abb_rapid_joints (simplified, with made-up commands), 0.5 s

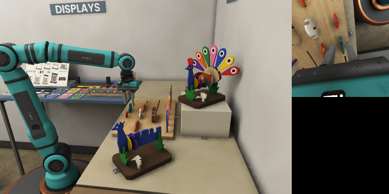R joints 2 -16 118 -1 78 -69, 485 -19 934, 0 -1 -100, -92 39 -1, 30. Camera 332 -1068 1351, 22 91 -35, 97 -24 -4
MoveAbsJ [2.2,-16.4,117.8,-0.7,78.4,-69.1], v10, fine, tool0;
g_MoveTo 30.4;

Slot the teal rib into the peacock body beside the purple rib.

MoveAbsJ [1.6,-15.8,120.9,-0.4,74.6,-67.9], v80, fine, tool0;
